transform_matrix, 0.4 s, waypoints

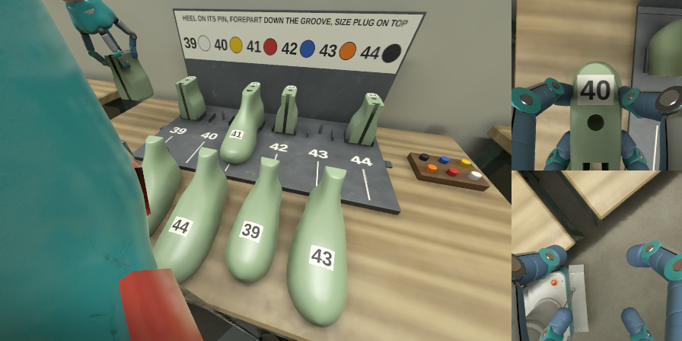R 383 -324 226, 31 -1 -95, -72 -66 -23, 65, tips 0 -40 123, 39 0 123, 0 39 123, -39 0 123. L 207 713 196, 28 23 -93, 96 -14 25, 43, tips 0 27 122, 29 0 123, 0 -29 122, -28 0 122. Base. Head 51 43. Camera 128 65 312, 46 57 -68, 78 -63 0
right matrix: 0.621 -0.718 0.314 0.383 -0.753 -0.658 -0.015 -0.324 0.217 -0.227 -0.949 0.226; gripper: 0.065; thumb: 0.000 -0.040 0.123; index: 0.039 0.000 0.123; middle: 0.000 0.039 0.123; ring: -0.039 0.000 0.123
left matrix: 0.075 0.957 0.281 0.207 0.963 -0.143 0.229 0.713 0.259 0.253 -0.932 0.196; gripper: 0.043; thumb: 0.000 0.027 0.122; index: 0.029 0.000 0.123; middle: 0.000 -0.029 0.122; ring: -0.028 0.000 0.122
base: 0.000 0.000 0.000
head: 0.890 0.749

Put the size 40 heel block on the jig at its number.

right matrix: 0.621 -0.718 0.313 0.383 -0.753 -0.658 -0.014 -0.325 0.216 -0.227 -0.950 0.225; gripper: 0.066; thumb: 0.000 -0.039 0.123; index: 0.040 0.000 0.123; middle: 0.000 0.040 0.123; ring: -0.040 0.000 0.123
left matrix: 0.112 0.949 0.294 0.340 0.959 -0.180 0.217 0.655 0.259 0.258 -0.931 0.269; gripper: 0.028; thumb: 0.000 -0.001 0.106; index: -0.010 0.000 0.098; middle: 0.000 0.010 0.097; ring: 0.010 0.000 0.098
